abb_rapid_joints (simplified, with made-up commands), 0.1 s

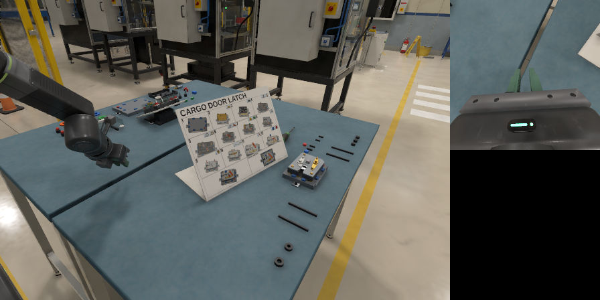R joints -10 32 103 52 14 -67, 547 93 74, 53 30 -79, 49 -87 0, 18. Torso joints 487. Base. Camera 190 -596 553, 69 50 -52, 60 -80 2
MoveAbsJ [-10.3,31.9,103.2,52.4,14.5,-66.5], v10, fine, tool0;
g_MoveTo 17.9;
Set_torso [487.0];
Set_base [0.0,0.0,0.0];

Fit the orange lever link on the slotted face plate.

MoveAbsJ [-7.7,38.2,94.5,54.3,17.9,-71.5], v400, fine, tool0;
Set_base [-0.2,-0.1,0.0];
